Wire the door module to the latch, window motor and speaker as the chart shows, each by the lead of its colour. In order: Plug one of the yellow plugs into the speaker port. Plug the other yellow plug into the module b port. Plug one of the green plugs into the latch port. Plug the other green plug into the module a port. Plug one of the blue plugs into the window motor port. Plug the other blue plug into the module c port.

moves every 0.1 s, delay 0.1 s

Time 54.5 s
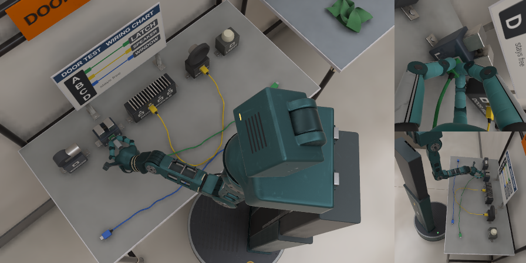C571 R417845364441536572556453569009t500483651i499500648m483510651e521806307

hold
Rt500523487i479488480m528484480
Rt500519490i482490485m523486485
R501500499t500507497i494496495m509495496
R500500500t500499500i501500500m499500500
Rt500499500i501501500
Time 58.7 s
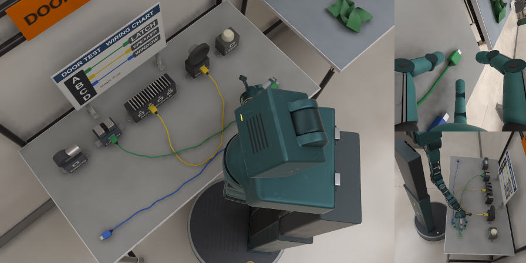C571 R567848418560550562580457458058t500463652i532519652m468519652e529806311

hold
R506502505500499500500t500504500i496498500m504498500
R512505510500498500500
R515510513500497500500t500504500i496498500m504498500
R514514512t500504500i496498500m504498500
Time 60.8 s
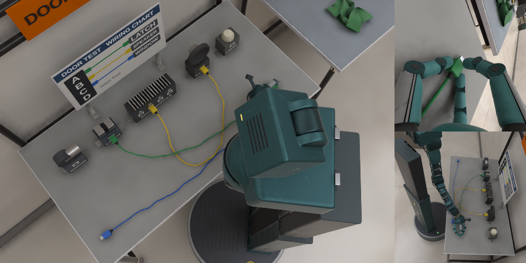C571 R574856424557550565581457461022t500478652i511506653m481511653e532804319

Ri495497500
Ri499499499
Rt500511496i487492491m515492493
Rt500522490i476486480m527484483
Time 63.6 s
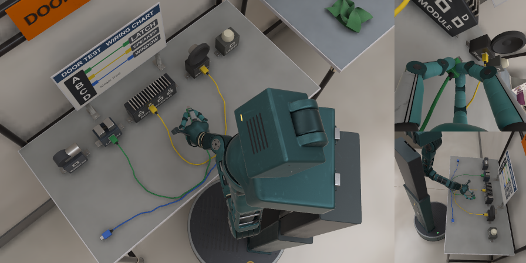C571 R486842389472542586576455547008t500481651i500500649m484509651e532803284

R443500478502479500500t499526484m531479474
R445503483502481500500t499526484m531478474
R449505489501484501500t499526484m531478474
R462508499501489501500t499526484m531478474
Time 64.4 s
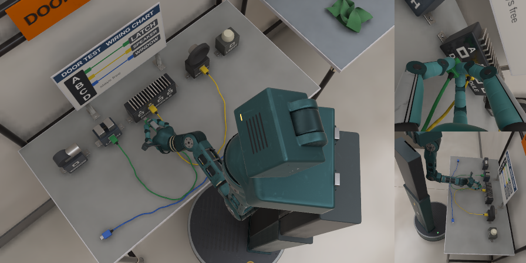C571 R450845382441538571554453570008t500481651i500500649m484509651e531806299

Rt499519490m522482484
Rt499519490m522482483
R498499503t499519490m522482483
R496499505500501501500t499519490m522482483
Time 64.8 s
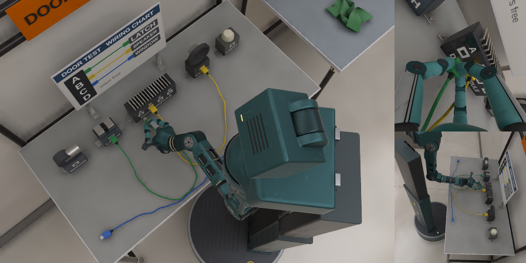C571 R450846381441538571554454570009t500481651i500500649m484509651e530806299

R494500506t499519489i489494492m522482483
R495500505501501501500t499520489m522481483
R496500504t499520489m522481483
R497500504500500500500t499520490m523481483
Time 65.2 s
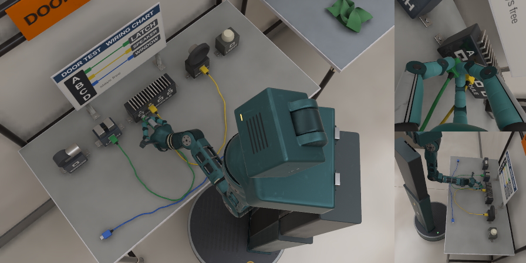C571 R448845384441537572555454570009t500481651i500500649m484509651e529806301

R496499504t499520490i489494493m523481483
R496500504t499520489m523481483
R496501504t499520489i490494493m523481483
R496500505t499520489m522481483
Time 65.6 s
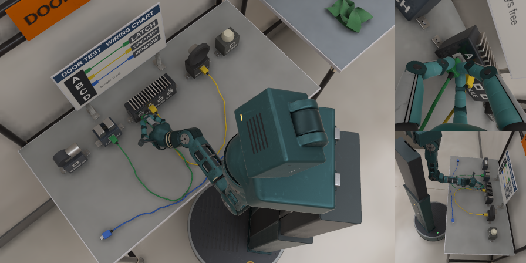C571 R446845385441537571555454570009t500481651i500500649m484509651e528806303

Rt500521489i479488482m527485482
Rt500524487i477487478m530483478
R498500503t500526485i475485475m532481475
hold
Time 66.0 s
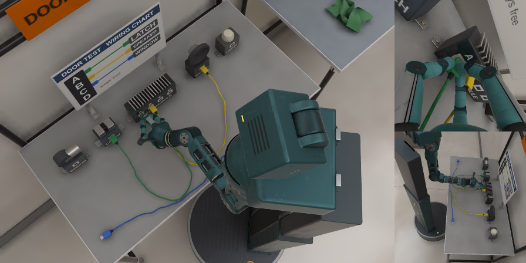C571 R446845386441538571555454570009t500481651i500500649m484509651e527806304

R498500503
R495501505
R493502508
R491502510
R490502511
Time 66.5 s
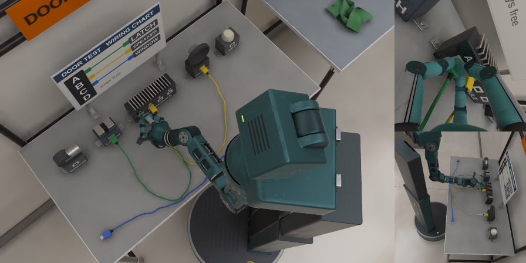C571 R445845387441537571555454570009t500481651i499500648m484509651e527806305

R490502511
R493503508
R496502505
R499501502
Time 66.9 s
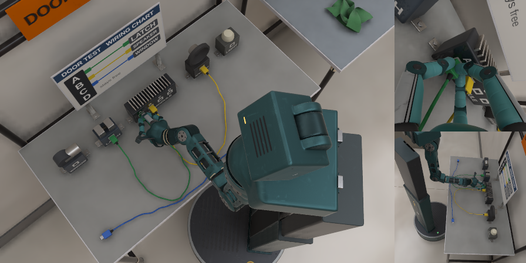C571 R444845388441538572555454570009t500481651i499499648m484509651e525806307

R501500499
R502500498
R502500497
Rt500521489i481489483m526485482
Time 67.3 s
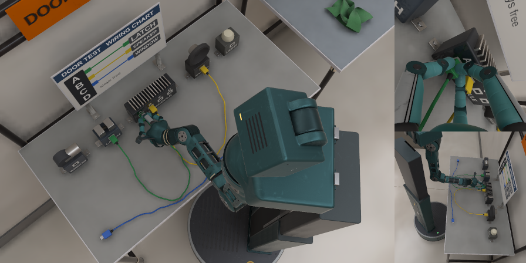C571 R444845388441537572555454569009t500481651i499499648m484509651e526806305

Ri481489484
Rt500523487i479488480m529483479
Rt500524486i478487479m530482478
R501500499t500518491i487492488m524486485
R500499500t500506497i505503499m509495495
Rt500497501i519511505m497502501
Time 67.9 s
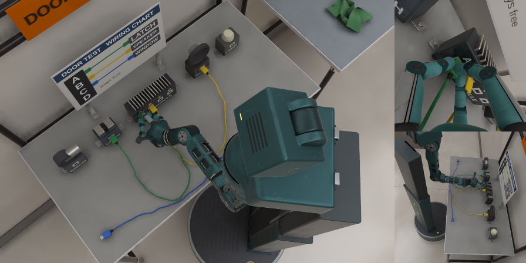C571 R445845388441537572555454569009t500481651i499499648m484509651e526806305

Rt500496501i522513505m496502501
Rt500497501m496502501
Rt500498501i508505502m497502501
R501499500t500498500i504502500m495503500
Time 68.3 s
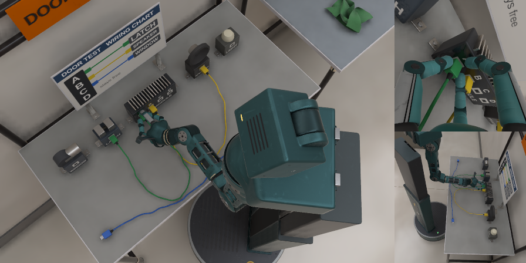C571 R445845388441537572555454570027t500477652i518510652m481511652e526806305

R506492494t500493500i507504500m490506500
R512485486t500488500i512507501m484509500
R516479476500498500500t500488500i511506501
R516477468500495500500i507504500m494503500
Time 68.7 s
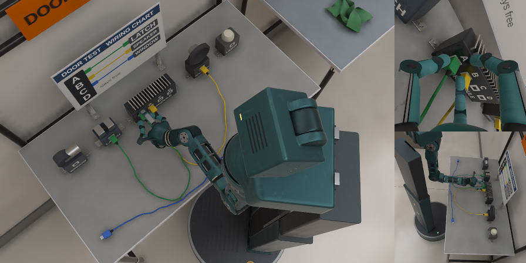C571 R447842385441538571555454570044t500470653i525515652m472516652e529806302

R509483459500489499500m500500499
R499491452500483498500m502499500
R491498449500479498500
R486502449500477498500
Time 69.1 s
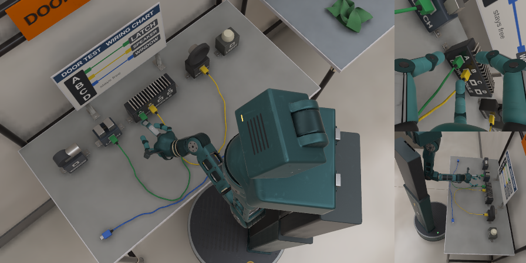C571 R450835368432539562543453577059t500463653i532518652m467519652e536805292

R485505449500476497500
R484505449499475497500
R484505449499475498500
R484504450499475498500
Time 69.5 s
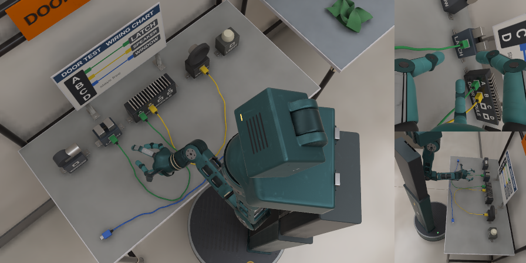C571 R443836346417542536514452587058t500463653i532519652m467519653e539804292

R484505450499476498500
R483505449499475498500
R483505449500475498500
R483506449500475497500
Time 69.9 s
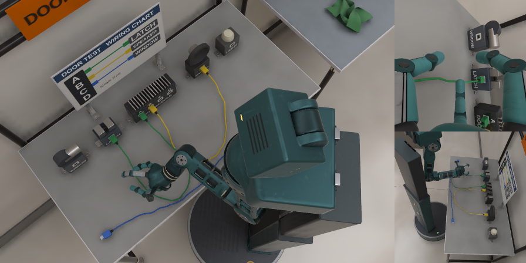C571 R436838324411545505482453586058t500463653i532519652m468519653e538805297

R483508449499476497500
R483511450499476497500
R484513452499477498500
R484515456499478498500
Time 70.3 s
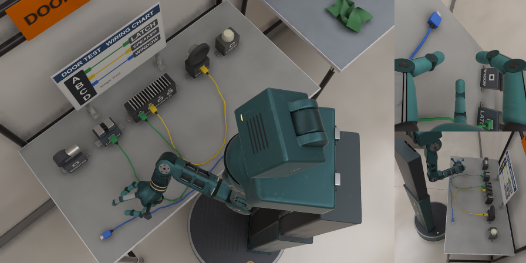C571 R429842302416548475452455575058t500463653i532519652m468519653e530806303

R487514464499482498500
R490512473500487499500
R495507484500493499500
hold
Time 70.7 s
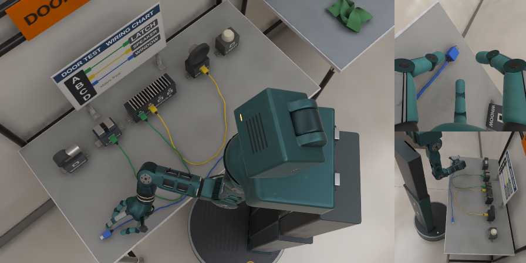C571 R424848286426549454433456560058t500463653i532519652m468519653e519805307

hold
hold
R500500501
hold
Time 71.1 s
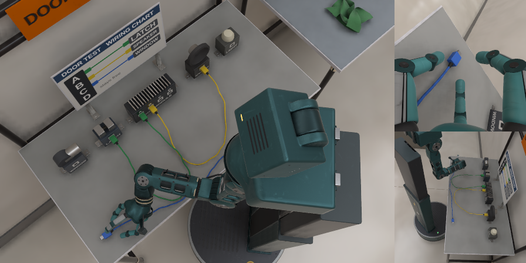C571 R423848284427550453432457559058t500463653i532519652m468519653e517805307

hold
R500501501
hold
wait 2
R492502496500499500500t500505500i496498500m504497500
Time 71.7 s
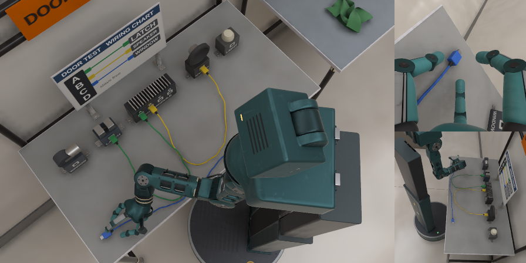C571 R423848285427550453432457559058t500463653i532519652m468519653e517805307

R485505492500498500500
R481509491500498500500t500505500i496498500m504497500
R483513492500498500500t500505500i496498500m504497500
R488515494t500505500i496498500m504497500
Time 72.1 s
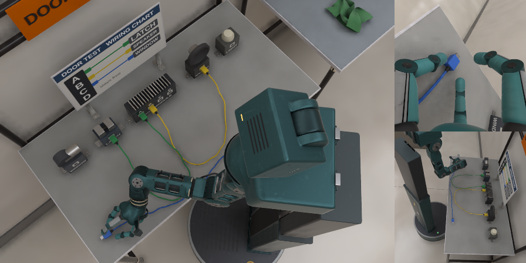C571 R418850282428550451431457558050t500467652i529517652m471517653e512804308

R494514496t500505500i496498500m504497500
R498508498t500505500i496498500m504497500
Rt500505500i496498500m504497500
Rt500505500i496498500m504498500
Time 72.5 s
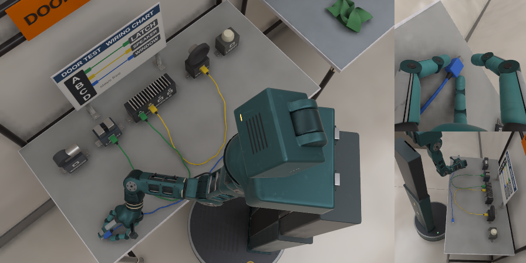C571 R415856280429549450430457557038t500474652i525514652m476514652e507803308

Rt500505500i496498500m504497500
Rt500505500i496498500m504497500
Rt500505500i496498500m504497500
Rt500501500i496498500m501500500
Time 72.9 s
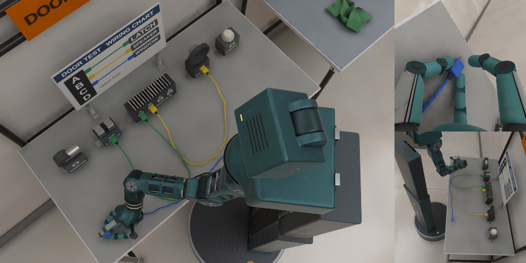C571 R415856280429550450430457557028t500480653i520512652m481511653e507803308

Ri496498500
Rt500499499i496498500
Ri496498500
Ri496498500
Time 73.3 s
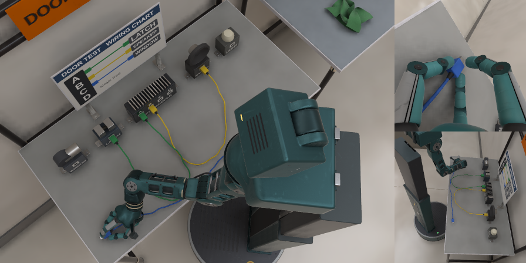C571 R415856280429550450430457557024t500480653i516509652m481511653e507803308

Ri496497500
Ri496497500
Ri495497500
Ri495497500
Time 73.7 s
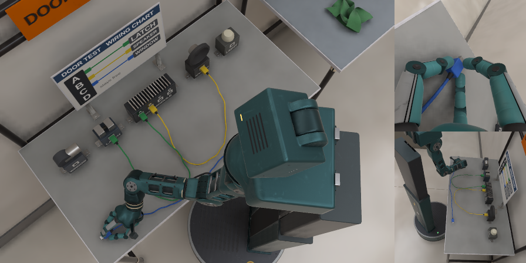C571 R415856280429550450430457557021t500479652i511507653m481511653e507803308

Ri495497499
Ri495497499
Rt500510496i488493492m514492493
Rt500520490i478487482m527485484
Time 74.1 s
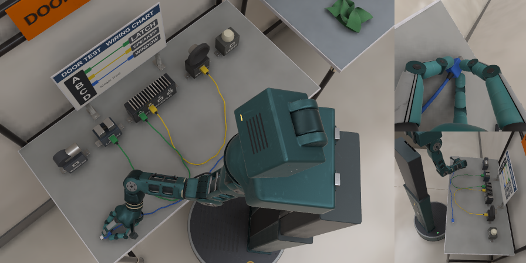C571 R415856280429550450430457557017t500479652i506503652m481511653e507803308

Rt500527484i472484472m534480474
Rt500524486i479488480m530483478
Rt500518490i486492488m523486485
Rt500521489i484490486m526484482
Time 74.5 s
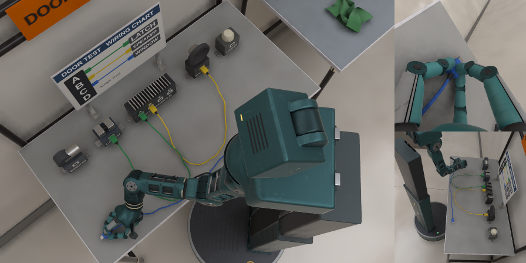C571 R415855280429549450430457557009t500482651i500500648m484509652e507803308

Rt500519490i486491488m524485484
R499495503500502500500t500522488i482490485m528483480
R497484507501507500500t500525486i480488482m531481477
R494475513501513501500t500524486i481489483m529482478
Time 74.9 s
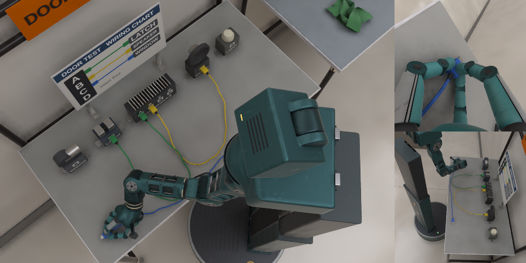C571 R415855281428550451431457558009t500482651i500500648m484509652e507804308

R493472518500518502500t500518491i487492491m523485485
R491477522500522502500t500521489i485491488m526484482
R489484523500524502500t500518491i488493491m523485485
R488492523500524503500t500521488i485491487m526483481
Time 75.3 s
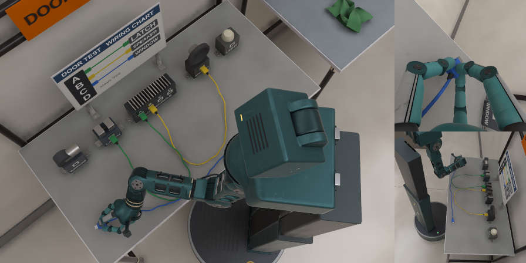C571 R412845289418549471447455572009t500482651i499500648m484509652e515805307

R488497524500524503500t500519490i488493490m523485484
R488499524500524503500t500520489i487492489m525484483
R489499523500523502500t500519490i488493491m523484484
R489499523500524502500t500521488i486491488m526483481
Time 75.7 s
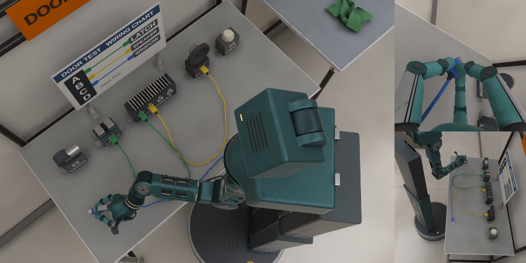C571 R406842300411546501477454586009t500481651i500500648m484509652e519805306

R488499523501524503500t500521489i487492490m525483483
R487499524501524503500t500520489i488492490m524483483
R487499524500524502500t500523487i485490487m527481479
R488500523500524502500t500525485i482489484m530480476
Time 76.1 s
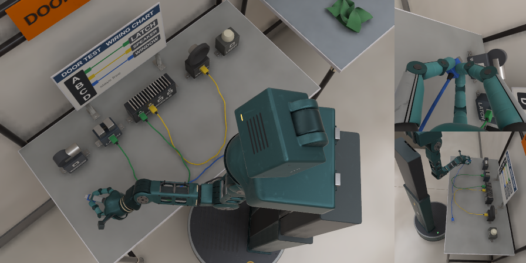C571 R402842310415543531509453588009t500482651i500500648m484509652e518805305

R487499523501524502500t500527484i481488483m531479474
R486501525501524503500i481488483m531479474
R484503527500523503500i481488483m531479474
R483507526500518502500i481488484m531479475
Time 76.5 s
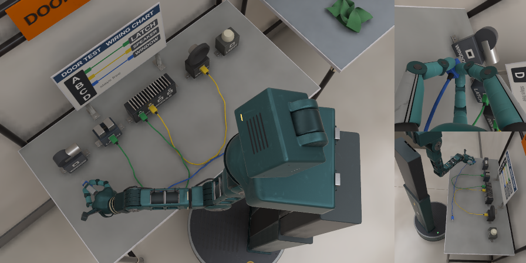C571 R397842322430539559540453579009t500482651i499500648m484509652e510804304

R484509523500511501500i482488484m531478475
R489509516500505500500i482488484m531478474
Ri482488484m531478474
R500501502t499524486i485490487m528479477
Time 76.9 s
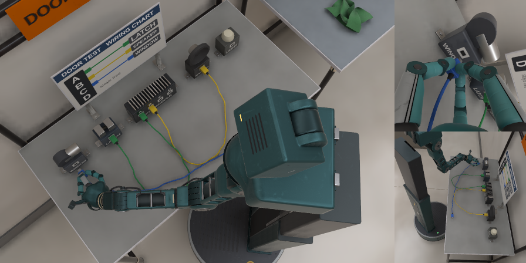C571 R391845331441538571554454570009t500482651i499500648m484509652e499801304

Rt499519490i491493494m522482484
Ri491493494m522482484
Ri491493493m522482483
R499500500i491493493m522482484
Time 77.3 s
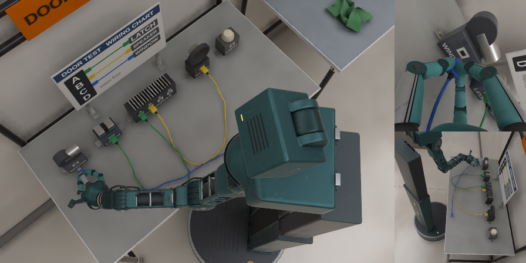C571 R391845332441538571554454570009t500482651i500500648m484509652e499801304

Rt499520489i491493493m522482483
R500500499t499520489i492493493m522482483
R500500499t499520489i492493493m522481483
Rt499520489i492494493m522481483
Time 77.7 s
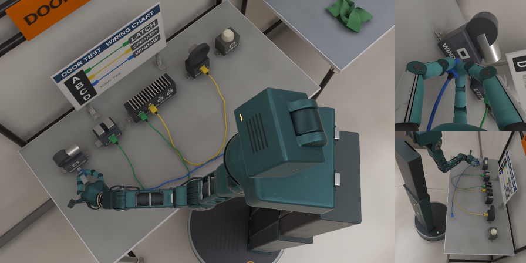C571 R390845332441538571554454570009t500482651i500500648m484509652e499801304

Rt499520489i492494494m522481483
Rt499520489i492494494m522481483
R498499503t499520489i492494494m522481483
R496499506499501499500t499520489i492494495m522481483
R495499508t499520489i493494495m522481483
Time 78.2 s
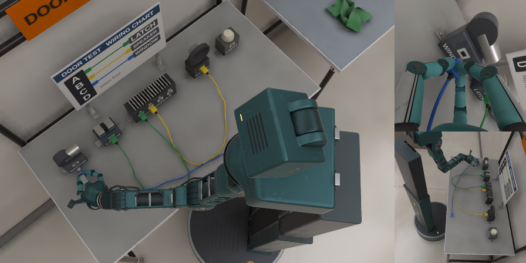C571 R390845332441538571554454570009t500482651i500500648m484509652e499801304

R495500507499501499500t499520489i493494495m522481483
R496500505t499520489i493494495m522481483
R496499504t499521489i493494495m522481483
R497500504i493494495m522481483
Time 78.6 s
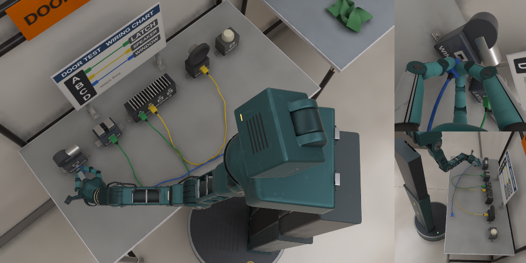C571 R388845335442540571555454570009t500482651i500500648m484509652e496800305

R497500504t499521488i494494495m522481482
R496500504t499521488i494494495m522480482
R495500505t499521488i494494495m522480482
Rt499523486i491493493m525479479
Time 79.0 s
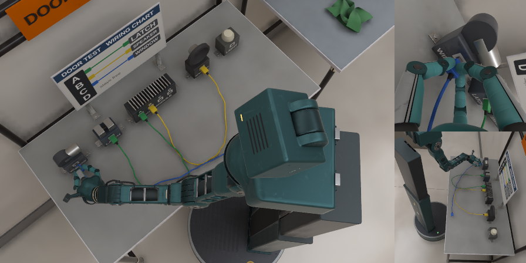C571 R387845336442540571554454570009t500482651i500500648m484509651e494799306

Rt499526484i488491491m528477476
Rt499528482i485489488m531476473
Rt499528482i485489488m531476473
Rt499528482i486490488m531476472
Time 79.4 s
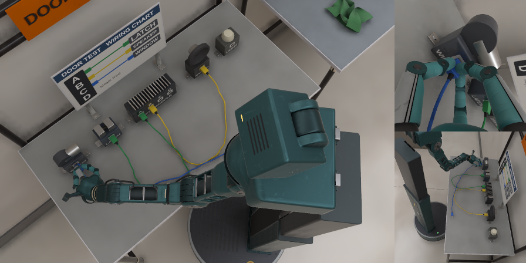C571 R386845337442540571554454570008t500482651i500500648m484509651e494799306

R496501504t499527483i486490488m531476472
R494502507t499527483i486490488m531476472
R492502510t499527483i486490489m531476473
R490503512t499527483i487490490m531476473
